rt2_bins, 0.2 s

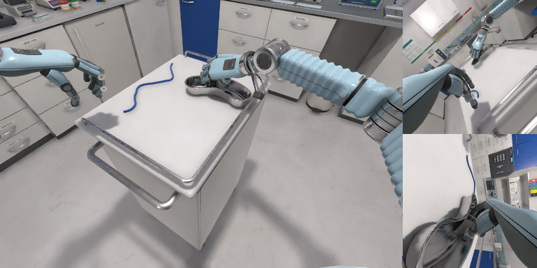R 691 -206 950, 49 -36 -80, 51 86 -8, 31, tips 16 64 129, 25 112 127, 7 112 127, -12 113 122, -27 115 107. L 559 190 1050, 1 0 -100, -57 82 0, 39, tips 16 -61 127, 25 -117 127, 7 -117 127, -11 -118 122, -28 -120 106. Camera 125 -16 1337, 65 -14 -75, -21 -98 0

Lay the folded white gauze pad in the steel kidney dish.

0 129 129 128 128 128 129 185 128 128 128 128 128 128 128 128 128 128 128 128 128 128 128 128 128 128 128 128 128 162 128 128 128 128 128 128 128 128 128 128 128 128 128 128 128
